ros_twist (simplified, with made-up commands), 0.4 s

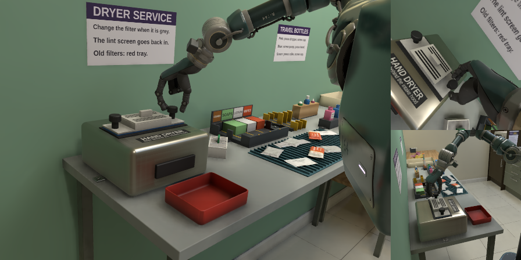R 440 -466 160, -2 0 -100, 98 -21 -2, 36, tips 13 20 124, 25 70 125, 9 72 125, -10 41 59, -22 41 53. Base. Camera 221 382 372, 17 -94 -30, -98 -20 8

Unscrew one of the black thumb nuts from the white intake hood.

twist: {linear: {x: 0.000, y: -0.001, z: 0.001}, angular: {x: -0.02, y: -0.02, z: -1.35}}
gripper: {position: 0.038}
thumb: {thumb_x: 0.003, thumb_y: 0.003, thumb_z: 0.000}
index: {index_x: -0.001, index_y: -0.004, index_z: 0.002}
middle: {middle_x: -0.003, middle_y: -0.007, middle_z: 0.003}
ring: {ring_x: 0.000, ring_y: 0.001, ring_z: 0.011}
little: {little_x: 0.001, little_y: -0.003, little_z: 0.011}
cmd_vel: {linear: {x: 0.000, y: 0.000}, angular: {z: 0.000}}
